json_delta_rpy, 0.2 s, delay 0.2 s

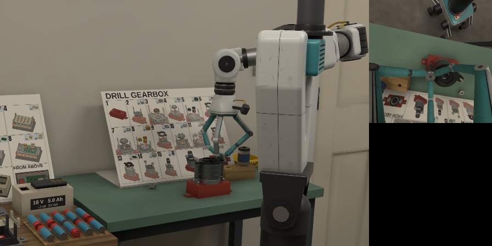R 251 -443 85, 0 0 -100, 86 51 0, 19, tips 0 -16 166, 14 8 167, -13 8 167. Base. Camera -153 1188 500, 30 -94 -18, -95 -31 4

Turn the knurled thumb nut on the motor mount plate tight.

{"arm": {"position": {"x": -0.1, "y": 0.1, "z": -0.6}, "rotation": {"roll": 0.0, "pitch": 0.0, "yaw": 8.0}, "grip": 0.10, "thumb": {"thumb_x": 0.0, "thumb_y": -3.3, "thumb_z": 0.8}, "index": {"index_x": 5.5, "index_y": 1.6, "index_z": 3.4}, "middle": {"middle_x": -4.1, "middle_y": 1.6, "middle_z": 1.7}}}
